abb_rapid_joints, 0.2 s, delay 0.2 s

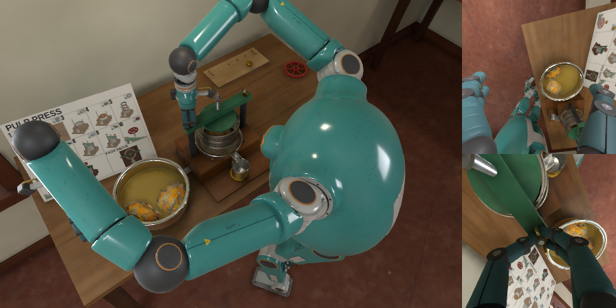R joints 129 41 -94 96 117 -77 -44, 439 3 268, 0 1 -100, -49 87 1, 5, tips 0 -10 144, 12 8 145, -12 15 145. L joints 117 84 -77 77 -74 108 -23, 498 405 392, 0 0 -100, 71 -70 0, 126, tips 0 88 137, 12 -87 139, -12 -87 139. Torso joints 453. Base. Camera 64 597 1104, 20 -52 -83, -92 -39 2
T_ROB_R: MoveAbsJ [129.1,41.3,-94.4,95.7,116.8,-76.6,-43.8], vmax, fine, tool0;
T_ROB_R: g_MoveTo 4.7;
T_ROB_R: Set_thumb [0.0,-10.5,144.2];
T_ROB_R: Set_index [11.5,7.7,145.0];
T_ROB_R: Set_middle [-11.5,15.1,145.3];
T_ROB_L: MoveAbsJ [116.5,83.6,-77.1,77.2,-73.9,108.5,-22.6], vmax, fine, tool0;
T_ROB_L: g_MoveTo 126.1;
T_ROB_L: Set_thumb [0.0,88.0,137.2];
T_ROB_L: Set_index [11.5,-86.8,139.1];
T_ROB_L: Set_middle [-11.5,-86.7,138.6];
Set_torso [452.8];
Set_base [0.0,0.0,0.0];

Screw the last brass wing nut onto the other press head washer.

T_ROB_R: MoveAbsJ [131.0,40.9,-97.4,95.9,118.6,-74.4,-20.5], vmax, fine, tool0;
T_ROB_R: g_MoveTo 0.0;
T_ROB_R: Set_thumb [0.0,13.4,130.3];
T_ROB_R: Set_index [11.5,-8.3,137.1];
T_ROB_R: Set_middle [-11.5,-5.0,136.4];
T_ROB_L: MoveAbsJ [116.1,83.5,-77.3,77.2,-73.8,108.2,-22.8], vmax, fine, tool0;
T_ROB_L: Set_thumb [0.0,87.4,137.9];
T_ROB_L: Set_index [11.5,-86.3,139.4];
T_ROB_L: Set_middle [-11.5,-86.1,138.3];
Set_torso [454.3];
Set_base [-0.1,-0.1,0.0];
